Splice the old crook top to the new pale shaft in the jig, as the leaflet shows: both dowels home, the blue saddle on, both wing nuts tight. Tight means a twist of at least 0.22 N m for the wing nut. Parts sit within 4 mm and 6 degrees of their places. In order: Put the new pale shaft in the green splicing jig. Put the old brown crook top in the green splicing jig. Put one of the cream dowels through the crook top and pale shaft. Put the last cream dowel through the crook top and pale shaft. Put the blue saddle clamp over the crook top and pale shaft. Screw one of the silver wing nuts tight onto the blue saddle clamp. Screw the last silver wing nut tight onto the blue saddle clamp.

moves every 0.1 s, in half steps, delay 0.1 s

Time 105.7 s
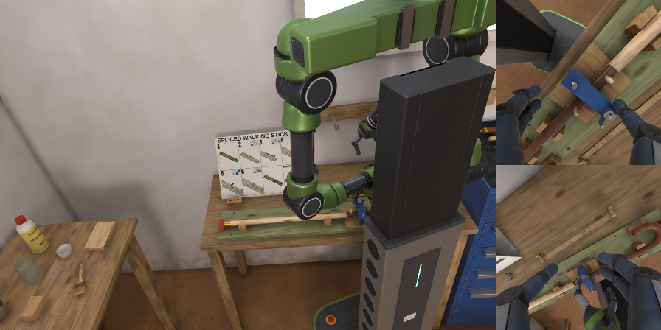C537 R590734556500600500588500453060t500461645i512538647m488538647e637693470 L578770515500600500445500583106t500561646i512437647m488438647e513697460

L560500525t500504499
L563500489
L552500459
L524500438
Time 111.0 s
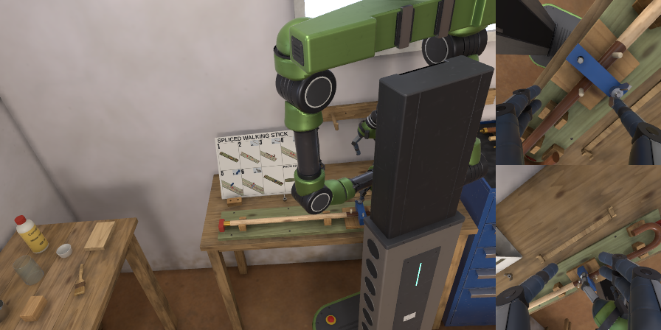C537 R590734557500600500588500453060t500461645i512538647m488538647e638693469 L586769518500600500446500584103t500558647i512438647m488438647e521698464

L456448510503484501500t500505499i500512500m500511500
L428460524501476502500t500509498i500512500m500511500
L405472537500468500500t500507499i500512500m500511500
L386484548500460500500i500512500m500511500
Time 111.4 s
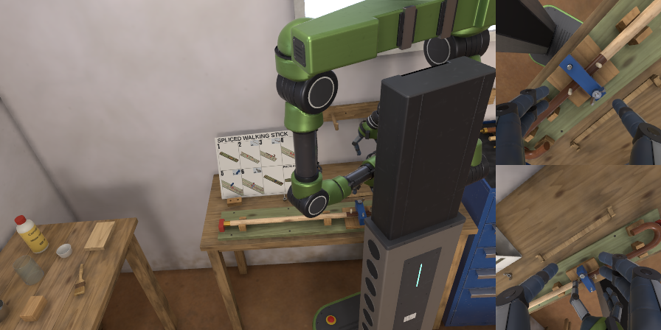C537 R590734556500600500588500453060t500461645i512538647m488538647e637693469 L578760520500600500437500578094t500561646i512451647m488450647e517697461

L379492553501458502500i500512500m500511500
L374502552501456502500i500512500m500511500
L374508550501456502500t500501500i500512500m500512500
L373514549501456502500i500512500m500512500
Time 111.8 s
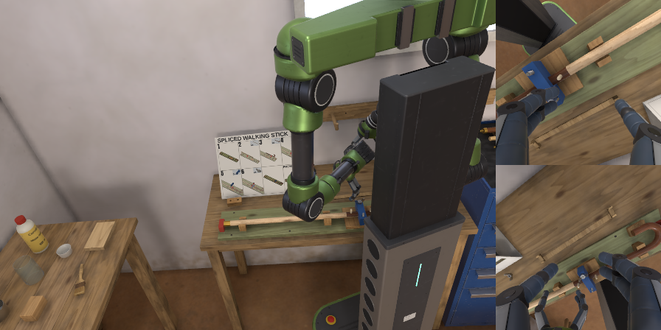C537 R590734557500600500588500453060t500461645i512538647m488538647e637693470 L557759529501600500420501559082t500564646i512466647m488463647e513697456

L374518550501456502500i500512500m500513500
L374524550501456502500t500497500i500501499m500502499
L374530552501456502500t500487501i500505498m500505498
L376536551501458502500t500495500i500503500m500505500
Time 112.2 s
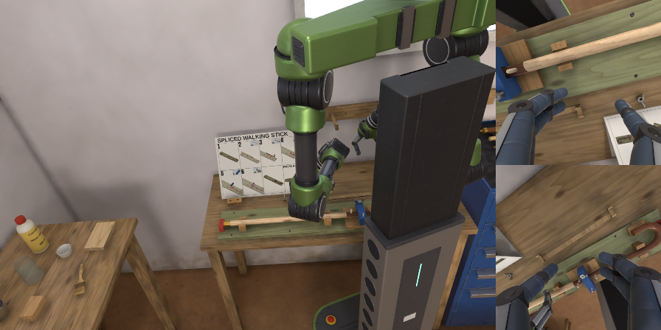C537 R590734556500600500588500453060t500461645i512538647m488538647e637693470 L534763538501600499407501536071t500563646i512475646m488474647e516697453

L378540551502458504500t500491499m500504500
L380544550502458504500t500491499m500503501
L381548547502458504500t500490499
L390548543501462502500t500489500m500501500
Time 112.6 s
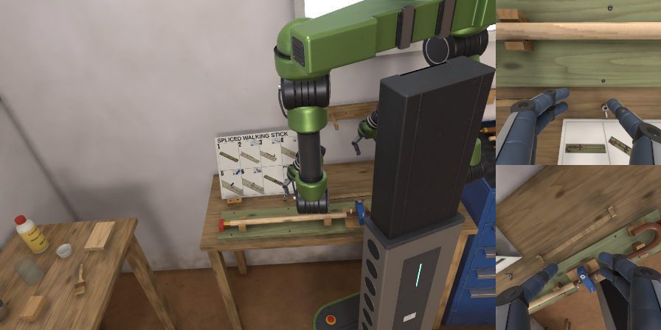C537 R590734557500600500588500453060t500461645i512538647m488538647e637693470 L513770547501600500401501510054t500550646i512479647m488478647e520697460

L406546539501468502500t500488500
L430536529501476502500t500488500
L452526520501484502500t500488500
L473512509501490502500t500488500
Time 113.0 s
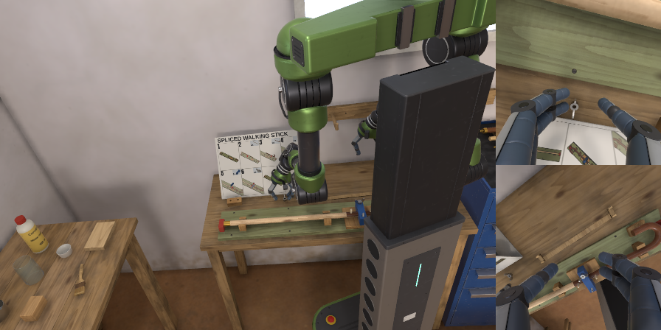C537 R590734557500600500588500453060t500461645i512538647m488538647e637693470 L497778554501600499400501492040t500536646i512479647m488479647e520697472

L490504502t500488500
Lt500493498i500506498m500506498
Lt500498500i500500501m500499500
Lt500496499i500502499m500502499
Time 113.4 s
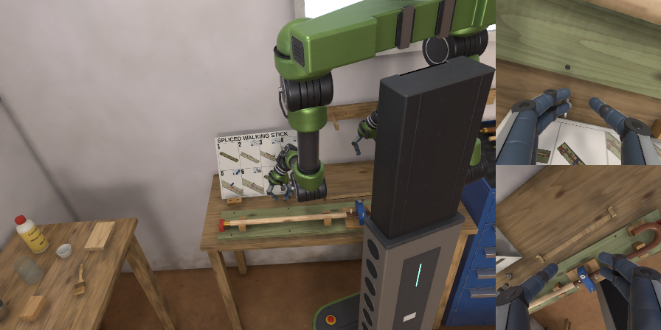C537 R590734557500600500588500453060t500461645i512538647m488538647e637693470 L495779554500600500401500489025t500524645i512481646m488482646e520697475

Lt500490497i500506498m500506498
Lt500500501i500499500m500499500
Lt500502501i500496501m500496501
Lt500504502m500495502
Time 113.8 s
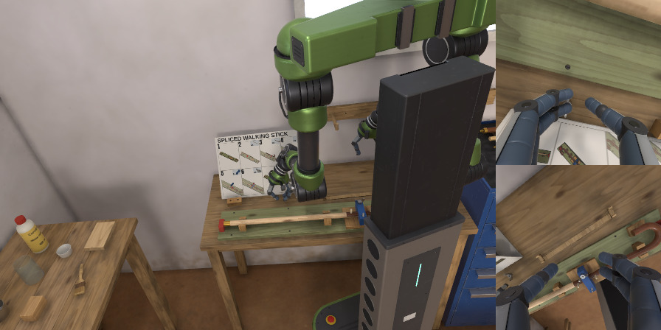C537 R590734557500600500588500453060t500461645i512538647m488538647e637693470 L495779554500600500401500489020t500520644i512483646m488483645e520697475

hold
hold
L503498507502502499500
L505498517502504499500
L510496528502506499500
